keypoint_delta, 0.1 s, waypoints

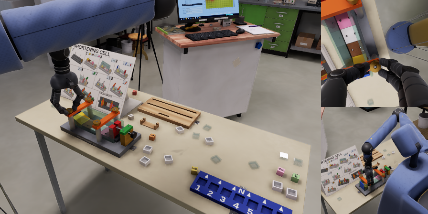R -400 592 923, -3 100 -2, -79 -3 -61, 21, tips 0 -23 176, 15 21 178, -15 20 177. Base. Camera 727, 1 53 85, 100 -2 0

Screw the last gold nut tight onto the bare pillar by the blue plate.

R500499497493500478505501533t500513495i500490496m500490497 B500500500
